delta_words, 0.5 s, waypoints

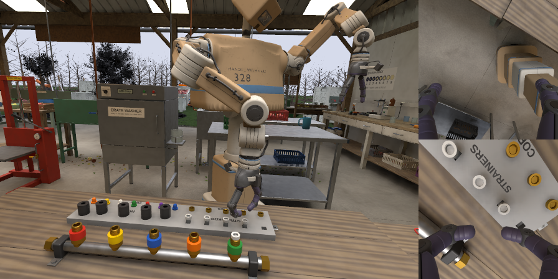R 117 352 559, -1 100 0, 76 1 65, 31, tips 0 -24 130, 0 24 130. L 604 15 904, 0 100 0, -90 0 -44, 126, tips 0 75 146, 0 -74 147. Base. Camera 1275, 1 23 97, 100 -4 0

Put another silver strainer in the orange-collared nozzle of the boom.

R right 11 down 36 away 29 tipaway 0 open 1t500500500i500500500 L right 0 B500500500
